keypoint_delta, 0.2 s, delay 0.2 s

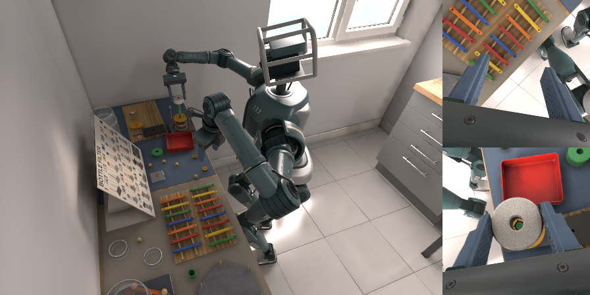R -204 773 1170, 19 79 -59, -95 0 -31, 54. L -32 637 647, -13 99 11, 64 0 77, 59. Base. Camera 979, 1 69 72, 100 -2 0

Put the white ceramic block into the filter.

R501526501495499498503499500 L500500500497500497503500503 B500500500
